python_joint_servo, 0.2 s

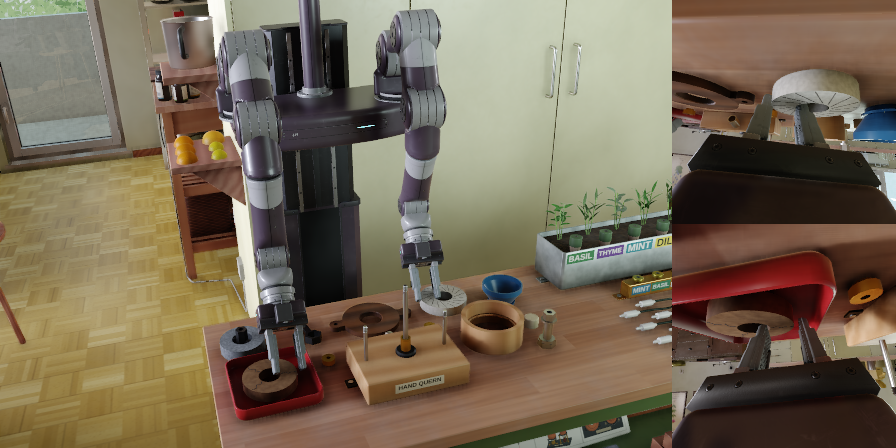R joints 2 71 52 58 0 -44 -5, 511 -209 38, 69 -3 -73, -2 100 -6, 41. L joints -7 66 76 64 -1 -69 -5, 336 150 29, 67 -10 -74, 20 98 5, 33. Torso joints 912. Base. Camera 1555 -349 807, -89 21 -41, 25 97 -5
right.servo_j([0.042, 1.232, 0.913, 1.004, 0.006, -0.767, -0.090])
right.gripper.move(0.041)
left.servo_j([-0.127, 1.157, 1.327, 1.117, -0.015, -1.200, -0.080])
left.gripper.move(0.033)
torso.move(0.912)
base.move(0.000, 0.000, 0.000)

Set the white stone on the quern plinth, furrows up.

right.servo_j([0.055, 1.142, 0.941, 1.076, -0.011, -0.759, -0.078])
left.servo_j([-0.139, 1.090, 1.343, 1.171, -0.004, -1.205, -0.078])
left.gripper.move(0.001)
